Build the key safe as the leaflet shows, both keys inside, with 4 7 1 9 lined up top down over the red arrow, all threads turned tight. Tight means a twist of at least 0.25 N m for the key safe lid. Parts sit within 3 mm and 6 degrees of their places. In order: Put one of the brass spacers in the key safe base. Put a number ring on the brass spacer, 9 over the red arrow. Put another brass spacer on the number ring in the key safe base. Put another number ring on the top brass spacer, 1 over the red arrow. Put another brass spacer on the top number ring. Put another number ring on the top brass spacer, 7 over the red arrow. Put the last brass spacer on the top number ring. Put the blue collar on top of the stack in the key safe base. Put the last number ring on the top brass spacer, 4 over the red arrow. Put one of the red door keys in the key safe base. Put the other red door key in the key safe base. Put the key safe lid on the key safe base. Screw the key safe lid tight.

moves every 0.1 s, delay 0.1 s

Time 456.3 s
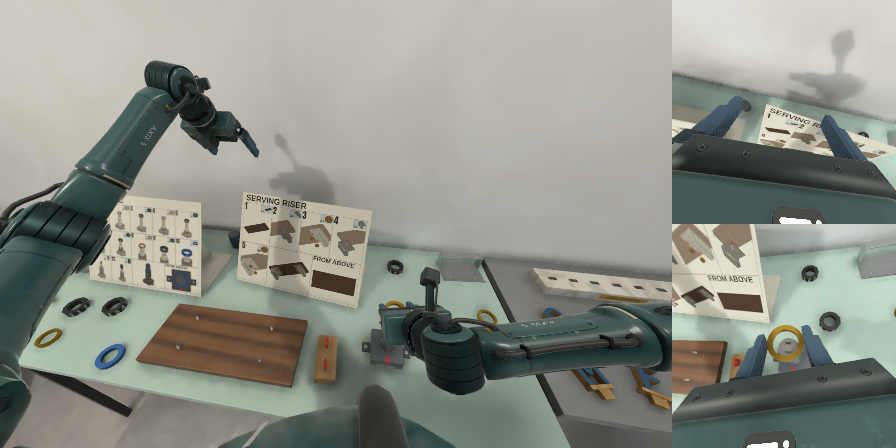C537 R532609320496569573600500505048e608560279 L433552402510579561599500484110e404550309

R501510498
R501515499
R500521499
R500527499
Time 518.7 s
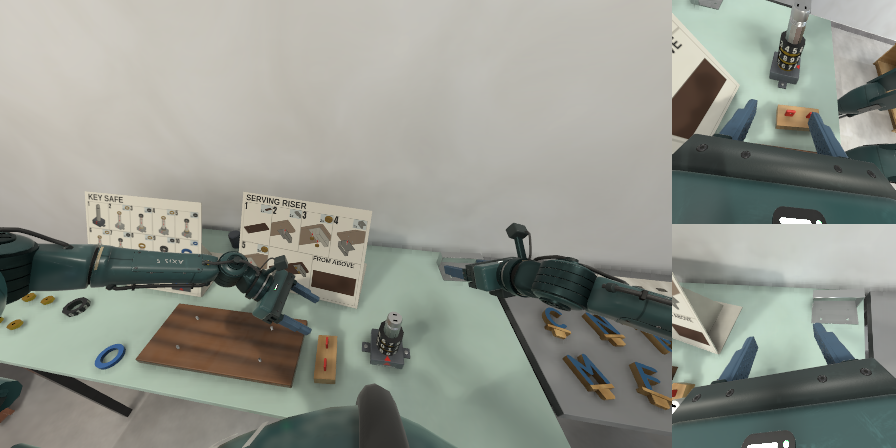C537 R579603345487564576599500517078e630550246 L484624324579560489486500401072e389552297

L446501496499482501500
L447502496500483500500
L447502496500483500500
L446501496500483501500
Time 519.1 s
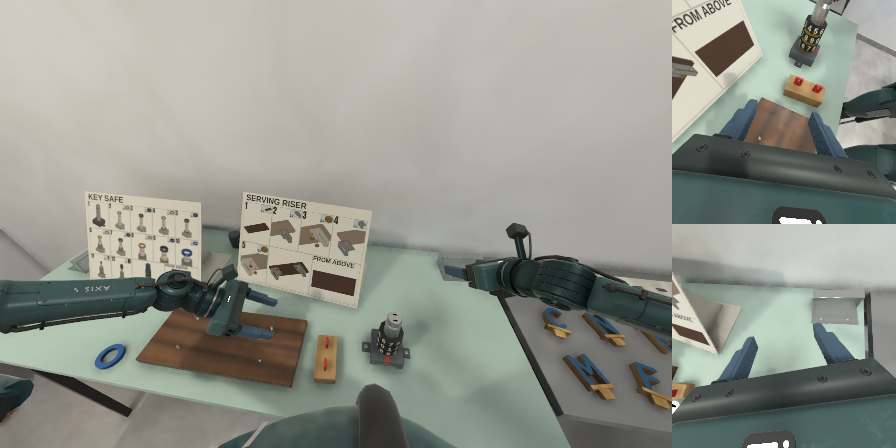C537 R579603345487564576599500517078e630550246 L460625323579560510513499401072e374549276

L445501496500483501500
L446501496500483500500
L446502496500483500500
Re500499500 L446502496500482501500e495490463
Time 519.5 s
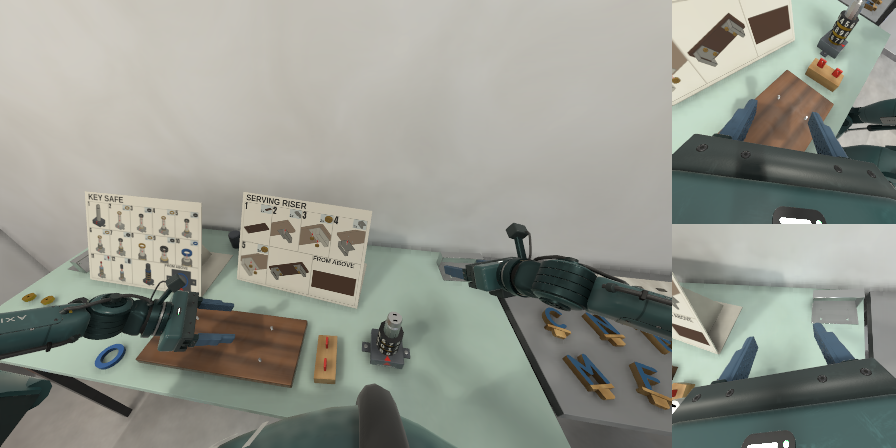C537 R579603345487564576599500517078e630550246 L436625321573561531539499408072e367544257

L446502495500482500500e496493464
L446501495500483500500e499495467
L444501495500483501500e500496468
L445501496500483501500
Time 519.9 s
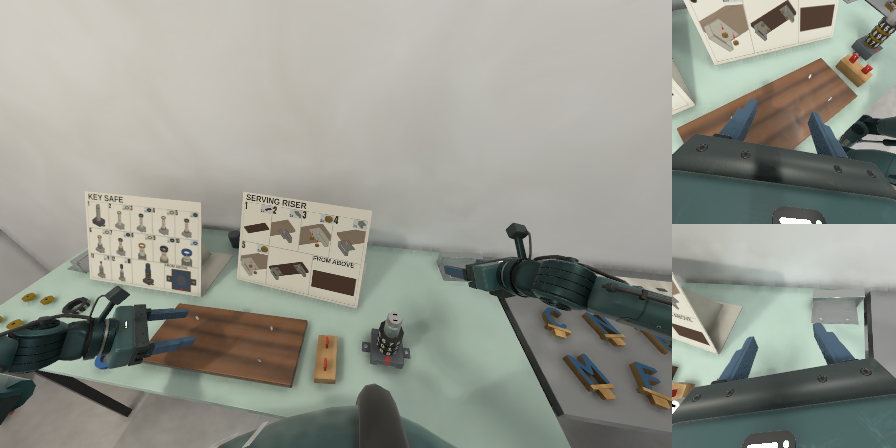C537 R579603345487564575599500517078e630550246 L412626319562561549562499422072e366540241

L445501495500483500500
L445502495500482500500
L444501495500482500500
L446501495500483501500
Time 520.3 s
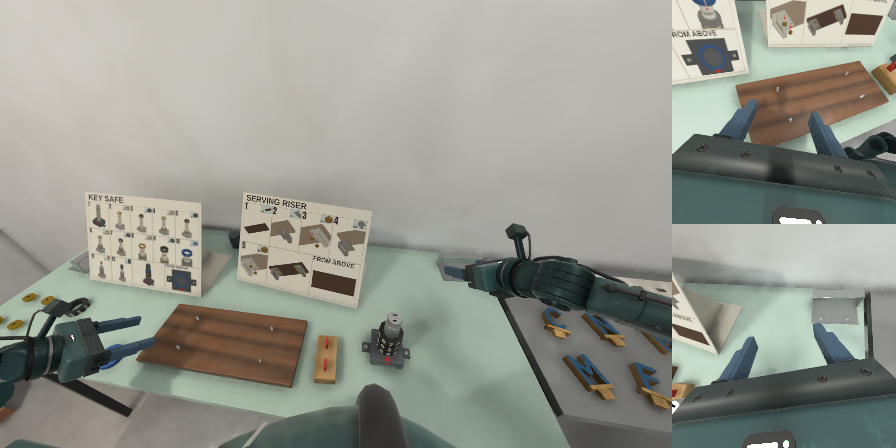C537 R579604345487564575599500517078e630550246 L387627317547561564581499441072e367540230

L450501494500484501500
L463501496500488500500
L476501497500493500500
L488500499
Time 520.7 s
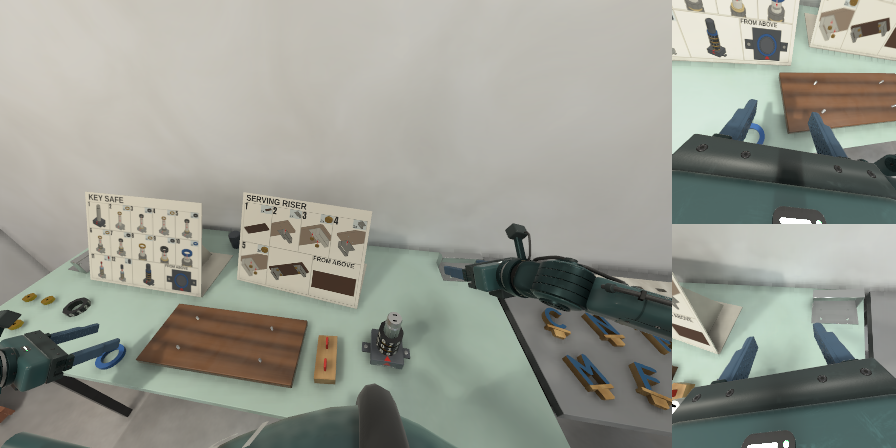C537 R579604345487564575599500517078e630550246 L368627315533561572591499459072e368541224

L497500500500499501500
hold
hold
hold
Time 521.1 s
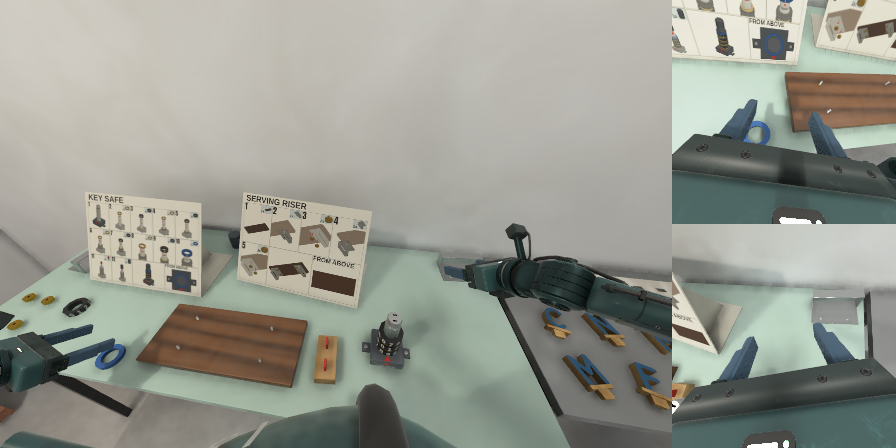C537 R579604345487564575599500517078e630550246 L367627315531562572592500460072e368541224

B499501500
B499503499
B498504498
B498506497
B497508496
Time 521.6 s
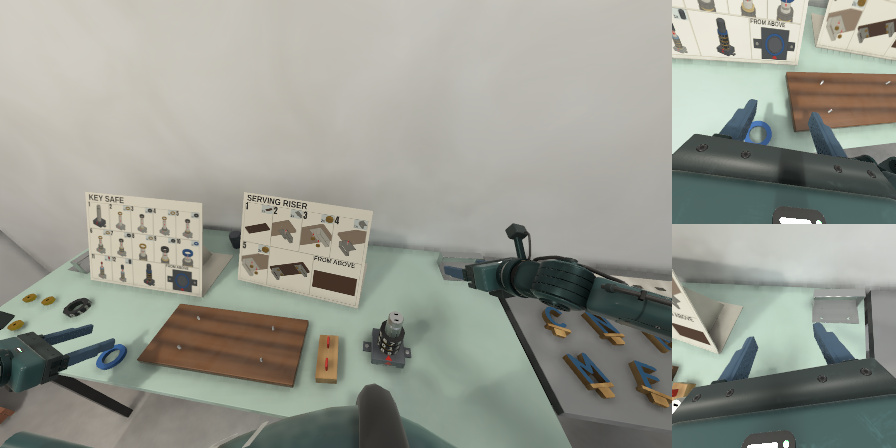C537 R579604345487564575599500517078e631550246 L367627315531562572592500460072e368541224

B496510496
L499500500 B495511495
B495512494
B494514493
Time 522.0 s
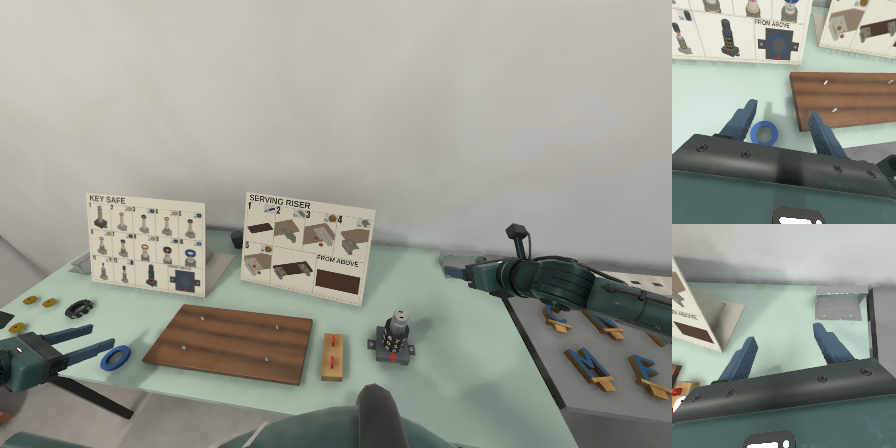C537 R579604345487564576599500517078e631550246 L367627315531562572592500460072e368541224

B494516493
B493518492
B492519491
B492520490
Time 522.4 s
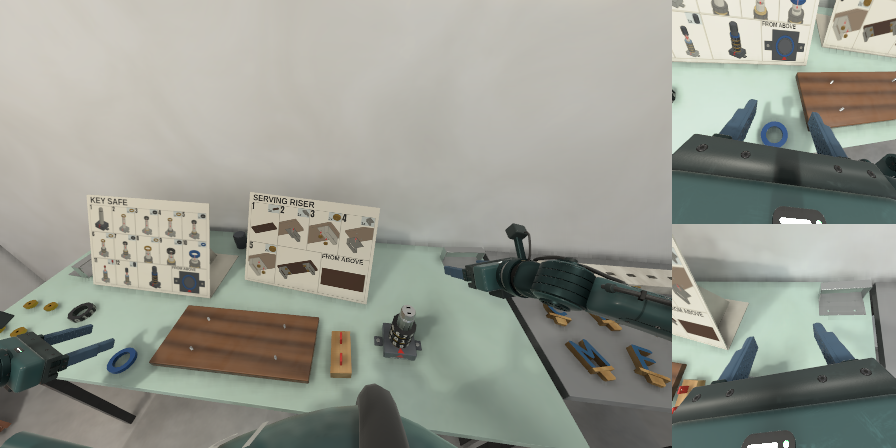C537 R579604345487564575599500517078e631550246 L366627315531562572592500460072e369541224

B491522490
B490524489
B490525489
B490526488
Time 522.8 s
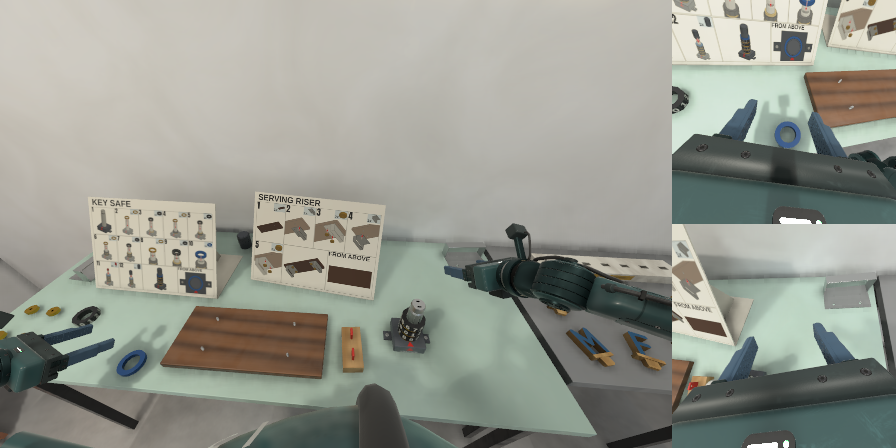C537 R579604345487564576599500517078e632550247 L367627315531562572592500460072e369541224

B489528487
B488529487
L500500500 B488530486
B488531486
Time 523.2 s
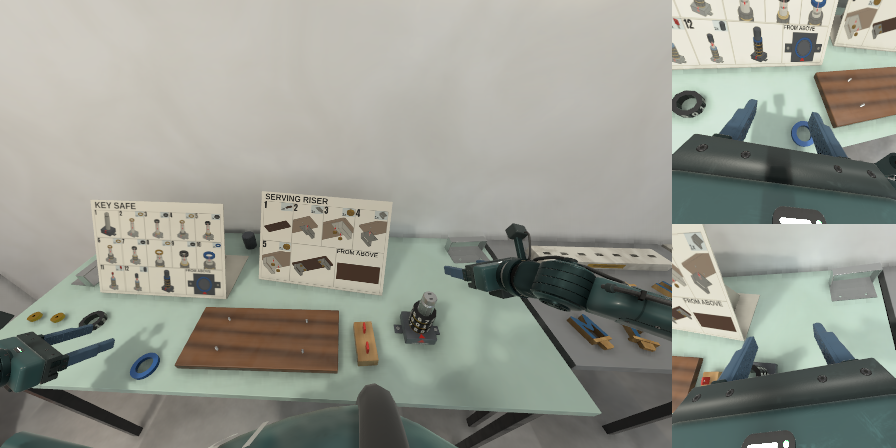C537 R579604345487564576599500517078e632550247 L367627315531562572592500460072e369541224

B487532485
B486533484
B486535484
B486535484
